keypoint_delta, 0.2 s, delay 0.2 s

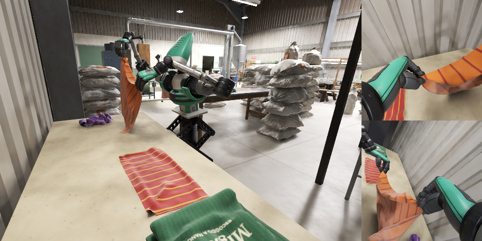R -396 -72 1286, -6 94 -35, -15 -35 -92, 0, tips 15 36 123, 21 47 125, 4 45 124, -13 47 122, -28 49 110. L -236 118 1036, -41 85 32, 80 17 58, 0, tips 12 -42 124, 21 -49 125, 6 -50 126, -13 -46 122, -28 -49 109. Base. Camera 1268, 0 29 96, 100 -1 0

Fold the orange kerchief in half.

R521511508492500501487500502t504531484i497480490m502491495r500501500l500500500 L524447487505511476504509478t509462478i497522489m499513493r500500500l500500500 B500500500
